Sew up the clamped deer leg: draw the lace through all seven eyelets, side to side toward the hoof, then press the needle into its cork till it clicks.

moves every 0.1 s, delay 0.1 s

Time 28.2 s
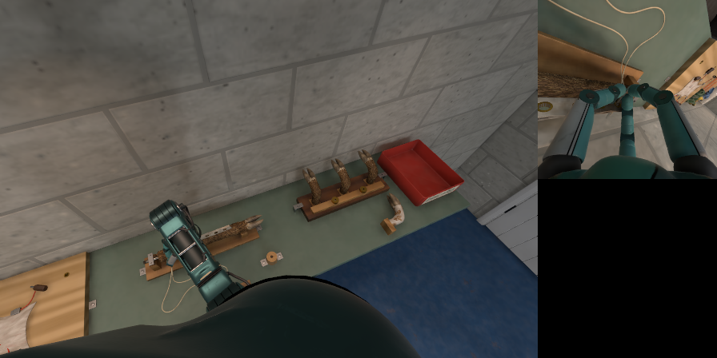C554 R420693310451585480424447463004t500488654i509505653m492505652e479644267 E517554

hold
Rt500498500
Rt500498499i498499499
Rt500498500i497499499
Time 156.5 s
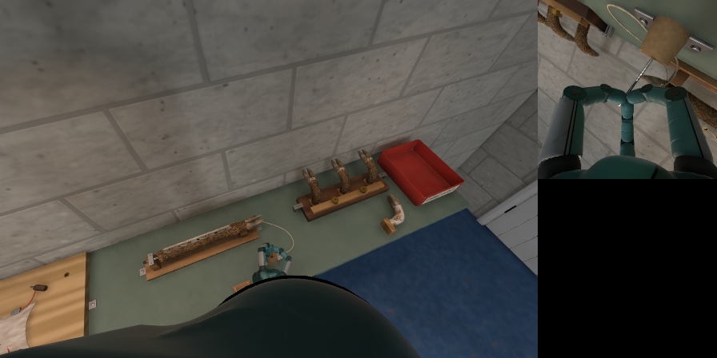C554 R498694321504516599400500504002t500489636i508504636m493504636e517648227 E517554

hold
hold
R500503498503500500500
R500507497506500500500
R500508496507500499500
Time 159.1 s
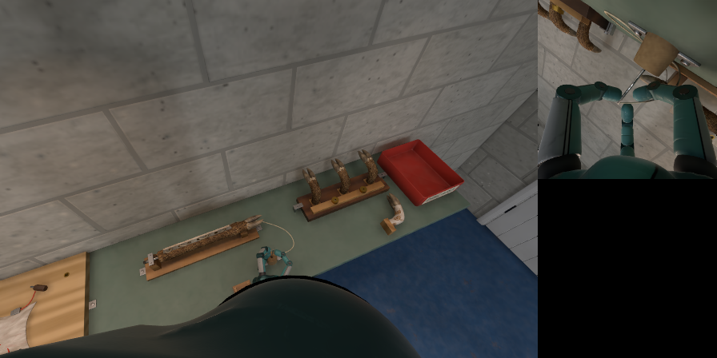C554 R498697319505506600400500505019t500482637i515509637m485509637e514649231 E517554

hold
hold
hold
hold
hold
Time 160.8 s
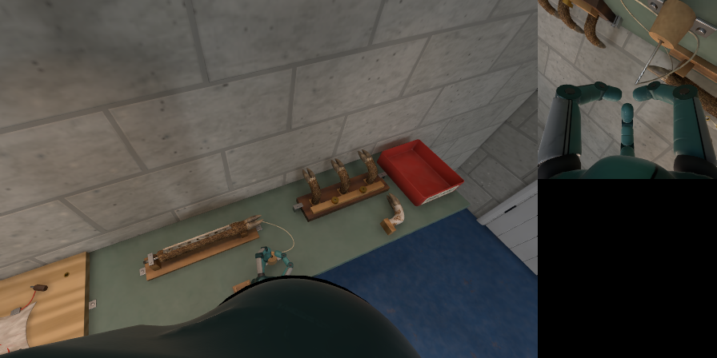C554 R498688316509513599400503508019t500482637i516509637m485509637e521647228 E517554

R500495504470512493500
R500499505466510495500
R500499504464508497500
R500498503463503500500
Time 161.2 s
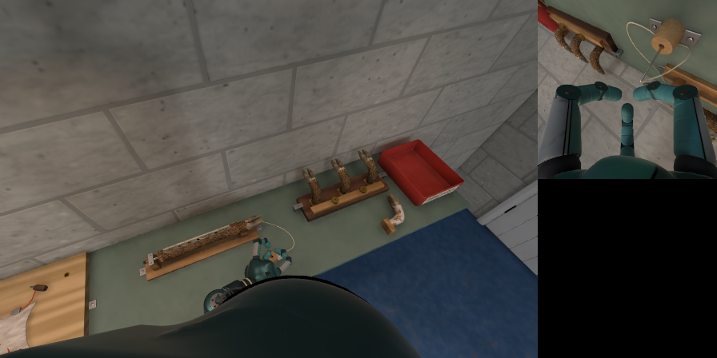C554 R498686317525552581403518519019t500482637i516509637m485509637e517648229 E517554

R500498503464499503500
R500497503465494505500
R500495503465490506500
R500494503467485507500
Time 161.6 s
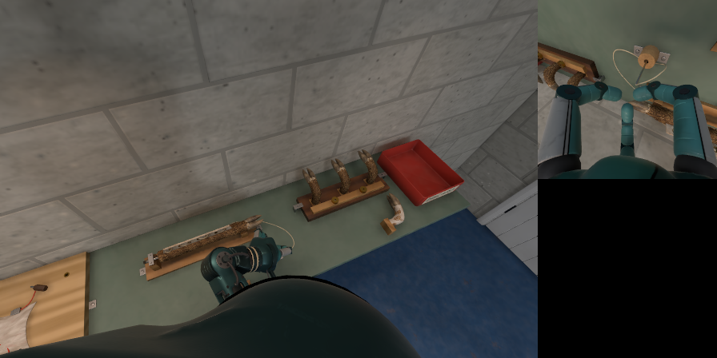C554 R498686317520587545402520504019t500482637i516509637m485509637e505650236 E517554

R500493503470481508500
R502494503474477508500
R503496502480477507500
R502504501488484504500
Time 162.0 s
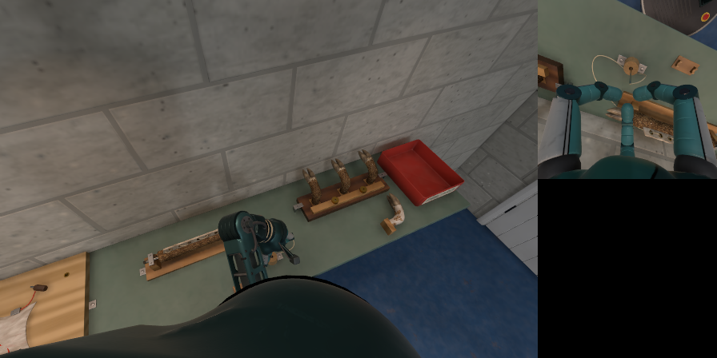C554 R498684317502600508405505470019t500482637i516509637m485509637e499650247 E517554

R500511500495492501500
R500510499
hold
R500501499
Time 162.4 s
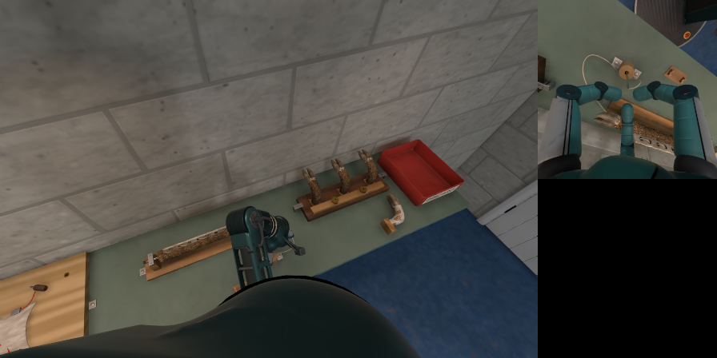C554 R498687317500600500408500460019t500482637i516509637m485509637e499650250 E517554

hold
hold
hold
R500501500t500506500i495497500m504497500
R499503500
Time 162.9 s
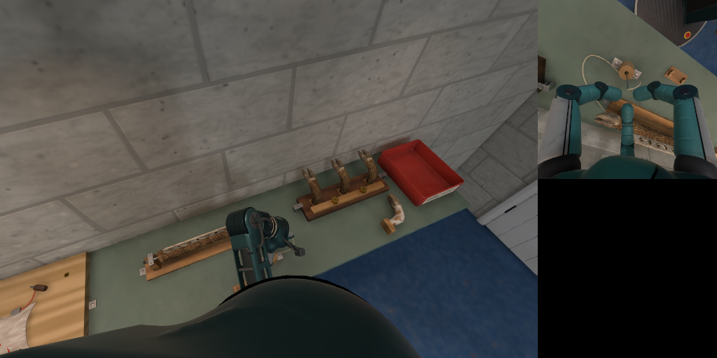C554 R498687317500600501408500460019t500482637i515509637m485509637e499650249 E517554

R499505500t500505500m504497500
R499505501t500505500i495497500m505497500
R499505501t500505500i495497500
R499505501t500505500i495497500m505497500
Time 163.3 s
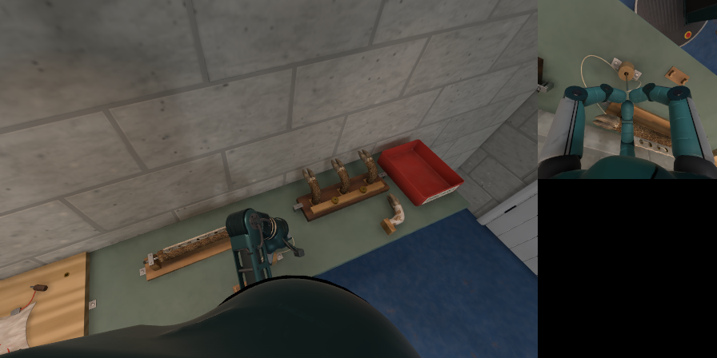C554 R498689317500600501408500460005t500490637i509505637m491505637e499650249 E517554

R499506500t500505500i495497500m505497500
R499506500t500502498i497498498m503498498
R500505500t500504497i495497496m504497496
R500504500t500505497m505497496
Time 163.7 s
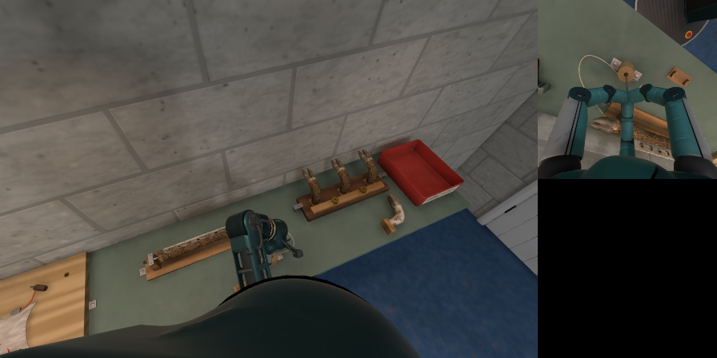C554 R497691317500600501408500460000t500492638i507504638m493504638e499650249 E517554

R500505500
R500505500
R500504500
R500503500
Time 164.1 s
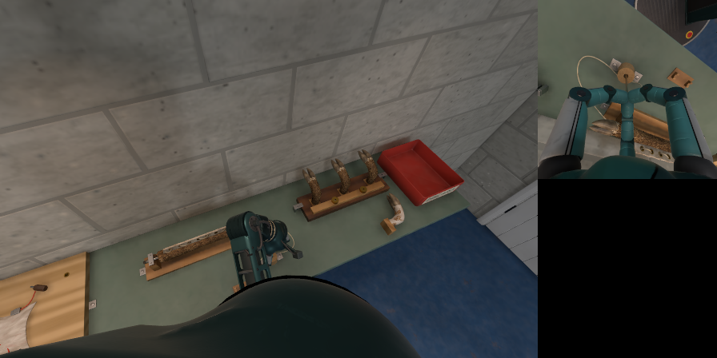C554 R497693317500600500408500460000t500493638i507504638m493504637e499650248 E517554

R500503500t500504497
R500503500t500503497m504498497
R500503500t500507495i491495493m508495494
R500503499t500514489i483490484m516491485
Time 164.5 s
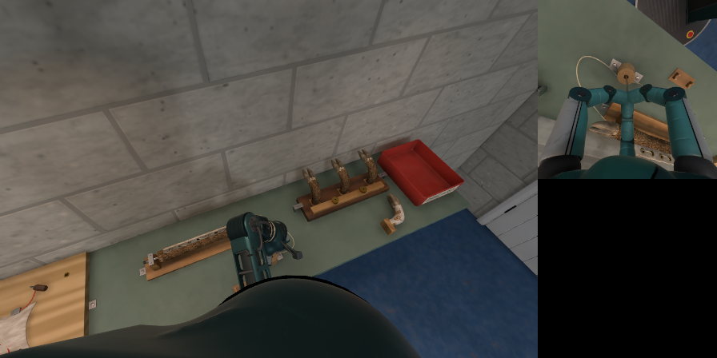C554 R497695317500600501408500460000t500493637i507504637m493504637e499650248 E517554

R501504499t500519483i476486475m523487476
R501505500t500520482i475486473m524486474
R500506500
R500507499i475486474
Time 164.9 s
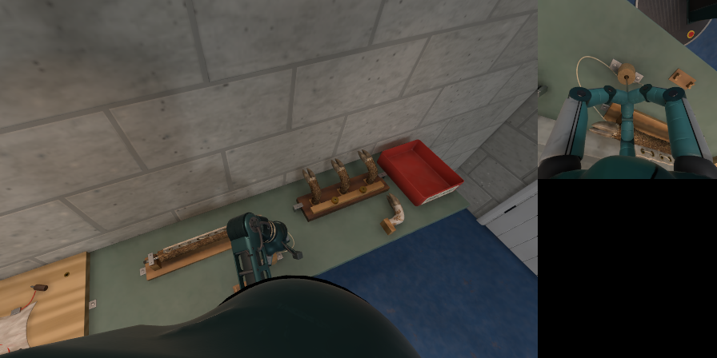C554 R497695318500600501408501460000t500493637i507504637m493504637e499650248 E517554

R500508499
R500509499
R500500501500500500500
R499500500499500500500
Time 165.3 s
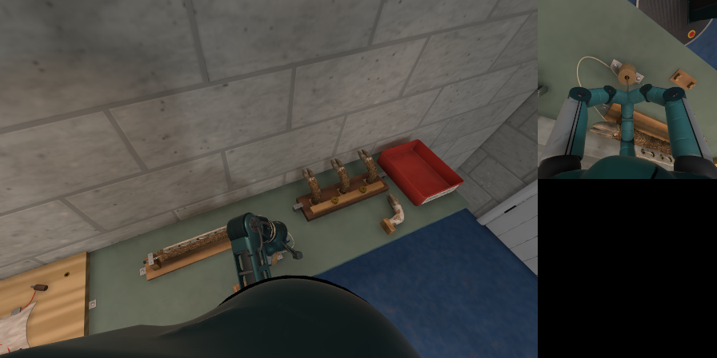C554 R497695318500600502408501460000t500493637i507504637m493504637e499650248 E517554

hold
hold
hold
hold
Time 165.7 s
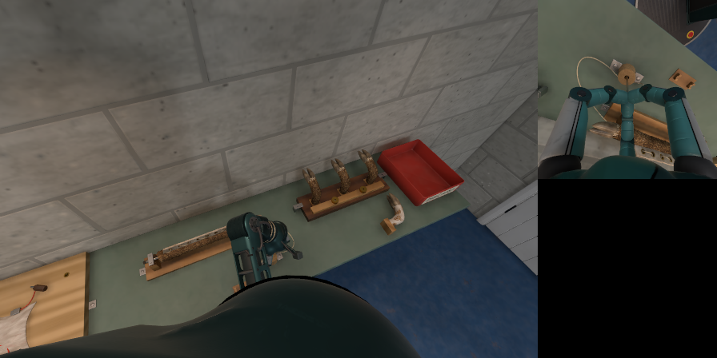C554 R497695317500600501408501460000t500494638i507504638m493504637e499650248 E517554

hold
Rt500519483m524486475
R499501499t500509494i485491488m515492489
Rt500487508i510506508m490506509
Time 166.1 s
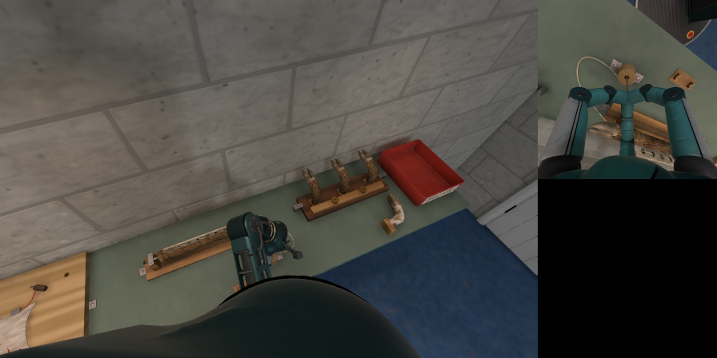C554 R497695317500600501408501460000t500494638i507504638m493504637e499650248 E517554

Rt500465514i528516512m470517514
Rt500462513i532519513m466519514
Rt500474506i525515508
Rt500491501
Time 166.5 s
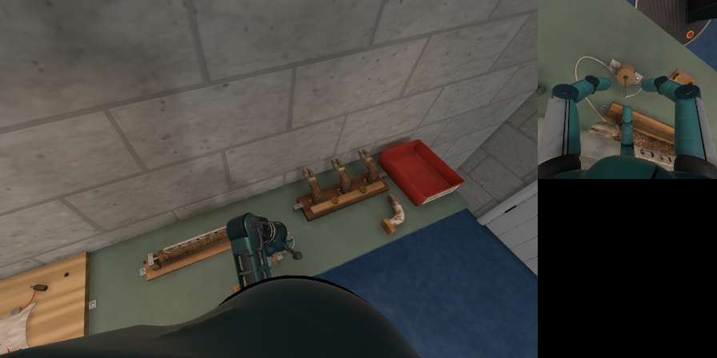C554 R497695317500600501408500460061t500460651i532519651m466519652e499650248 E517554

hold
hold
Rt500499500
hold
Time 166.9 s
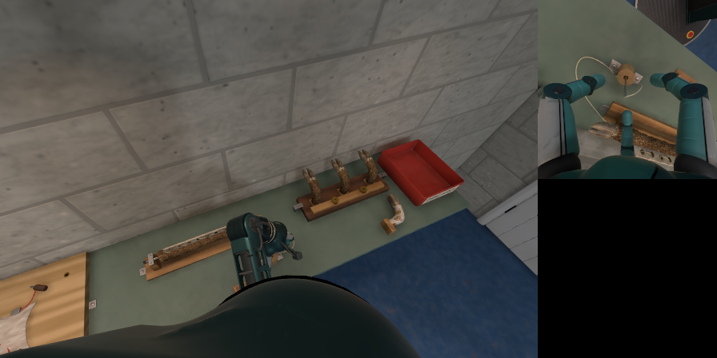C554 R497695317500600501408500460075t500455652i540523652m460523652e499650248 E517554

hold
R500499500
R500497500
R500494500
R500490500
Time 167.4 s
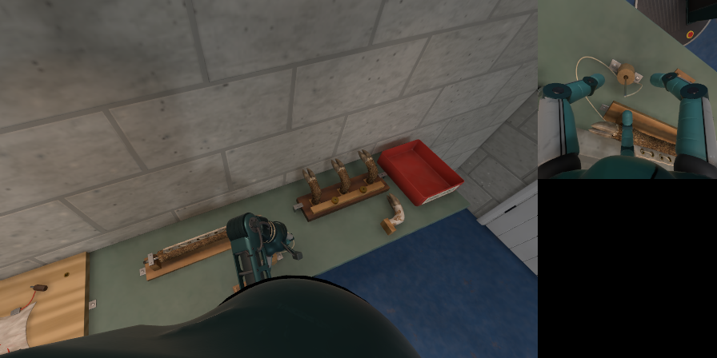C554 R497695317500600501408500460076t500454652i540523652m460523652e499650248 E517554

R500486500
R500481501
R500475501501500501500
R499470502506500503500
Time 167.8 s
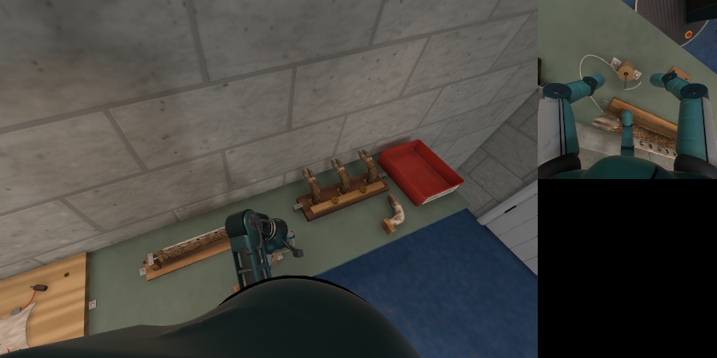C554 R497689317500600501408501460076t500454652i540523652m460523652e499650249 E517554

R499468503511500504500
R499470504514500505500
R498472504515500506500
R498476504514500506500
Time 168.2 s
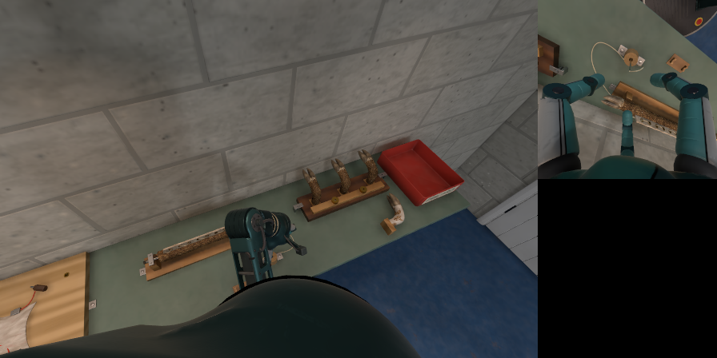C554 R497676319495599515408501460076t500454652i540523652m460523652e499650248 E517554

R499481504511500505500
R499490502506500503500
hold
hold
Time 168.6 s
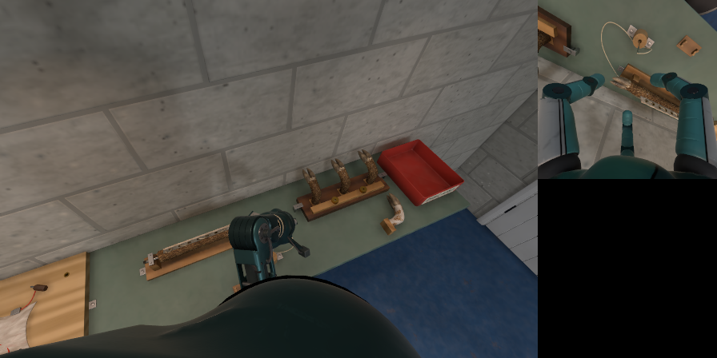C554 R496668321487595530408500460076t500454652i540523652m460523652e501651244 E517554

R500500501
hold
hold
hold
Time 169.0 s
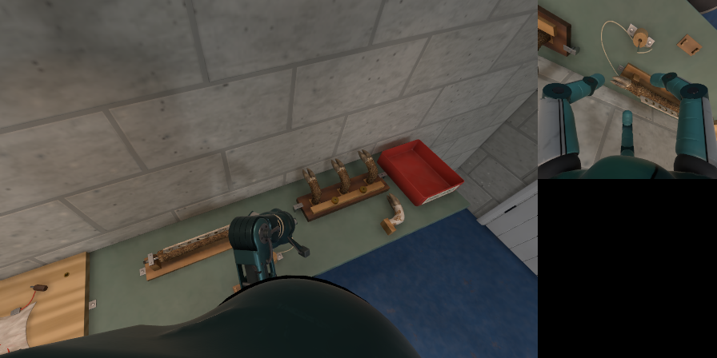C554 R496668321487595530408500460076t500454652i540523652m460523652e501651244 E517554

hold
hold
hold
hold
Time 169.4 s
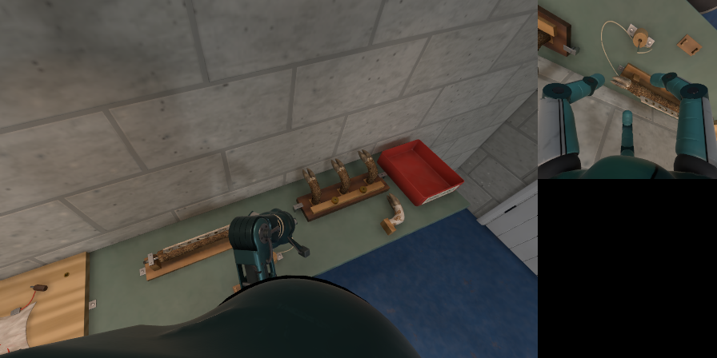C554 R496668321487595530408500460076t500454652i540523652m460523652e501651244 E517554

hold
hold
hold
hold
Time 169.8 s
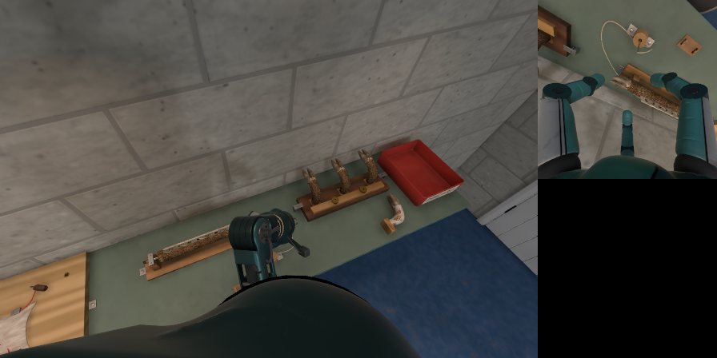C554 R496668321487595530408500460076t500454652i540523652m460523652e501651244 E517554

done
